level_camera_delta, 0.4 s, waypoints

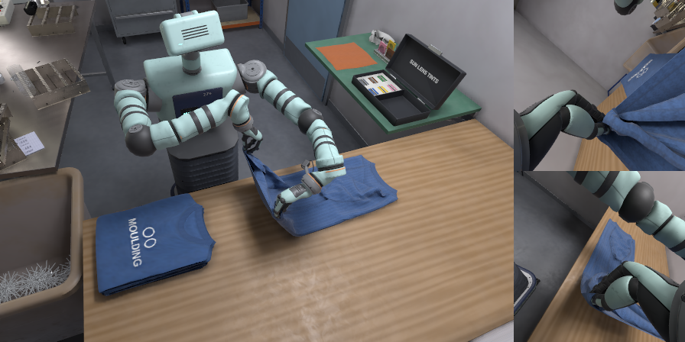R -9 781 785, -30 95 -2, 95 31 7, 0, tips 10 34 104, 18 37 104, 3 42 105. L 89 782 520, -33 92 -21, 77 39 49, 0, tips 11 -32 105, 18 -41 105, 4 -43 105. Base. Camera 985, 2 75 66, 100 -3 0

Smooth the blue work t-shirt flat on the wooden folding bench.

R494512471500499495500t508537477i497479486m501487492 L477512516503500495500t508460475i496525484m500513492 B500500500
